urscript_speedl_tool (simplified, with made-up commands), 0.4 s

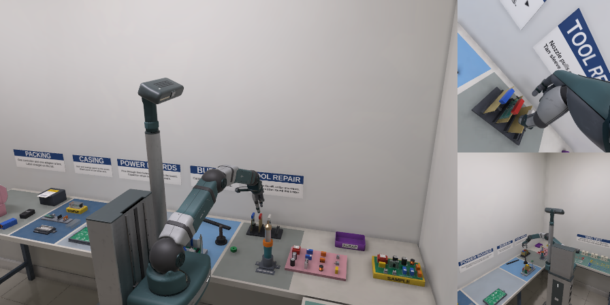R 143 820 1668, 15 99 -5, 29 1 96, 34, tips 15 13 125, 15 81 125, 6 44 74. Base. Camera 969, -1 29 96, 100 3 0

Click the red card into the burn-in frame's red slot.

speedl(in_tool([0.005, 0.010, 0.043, 0.00, 0.00, 0.00]), a=5)
rq_move(163)
set_thumb([0.000, 0.000, 0.000])
set_index([0.000, 0.000, 0.000])
set_middle([0.000, 0.000, 0.000])
set_base([0.000, 0.000, 0.000])
